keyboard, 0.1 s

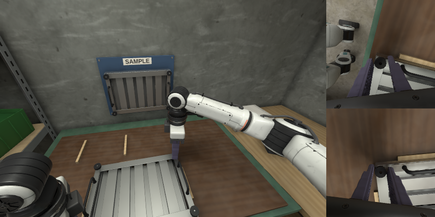R 49 445 375, 0 100 0, -5 0 -100, 31. L -210 445 108, -1 100 0, -58 0 82, 34. Base. Camera 507, 0 52 86, 100 0 0

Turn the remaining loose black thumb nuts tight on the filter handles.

R> q1 z5 L> q1 z5
